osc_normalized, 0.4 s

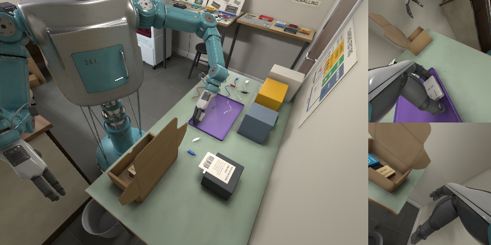R 518 -279 152, 0 0 -100, 97 25 0, 96, tips 15 -12 123, 21 106 124, 4 106 125. L 433 328 18, 0 0 -100, -47 88 0, 77, tips 16 -1 124, 21 -92 125, 4 -93 125. Base. Camera 876 -109 644, -53 41 -74, 55 83 7

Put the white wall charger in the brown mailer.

[0.000, 0.000, 0.000, 0.000, 0.000, 0.000, -1.00, 0.000, 0.000, 0.000, 0.000, 0.000, 0.000, 0.000, 0.000, 0.000, 0.000, 0.003, -0.014, 0.008, -0.001, 0.000, -0.55, -0.004, -0.012, 0.000, 0.000, 0.009, 0.000, -0.006, 0.016, 0.001, 0.000, 0.000, 0.000]
